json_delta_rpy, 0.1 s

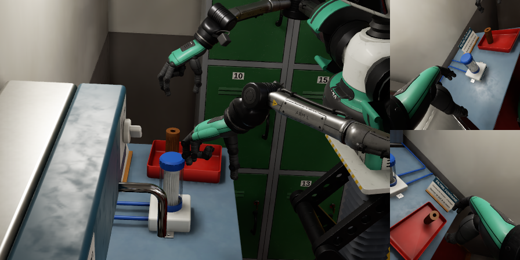R 433 -291 220, -1 0 -100, 100 9 -1, 63, tips 15 8 125, 24 85 126, 6 85 125, -10 40 66, -22 40 59. L 414 145 242, 0 0 -100, -76 65 0, 88, tips 15 5 124, 24 -99 126, 6 -98 126, -10 -40 66, -21 -39 60. Base. Camera 614 1205 885, -13 -88 -46, -99 12 5

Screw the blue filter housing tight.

{"done": true}
